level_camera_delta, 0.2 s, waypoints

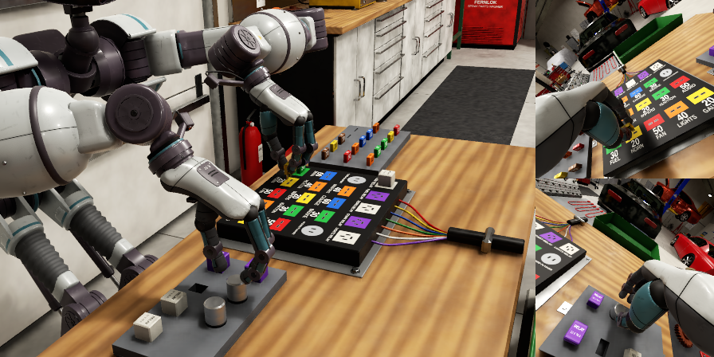R -66 447 738, 3 100 -1, 89 -3 -45, 31, tips 22 32 153, 34 84 155, 9 84 155. L 26 444 1125, 5 100 -2, -89 5 45, 4, tips 22 -45 153, 34 -69 154, 9 -69 155. Base. Camera 525, -2 39 92, 100 4 0

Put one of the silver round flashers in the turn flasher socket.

R500503500500500500501t500500500i500501500m500500500 L500500500500500500496t503484494i498508497m499508497 B500500500
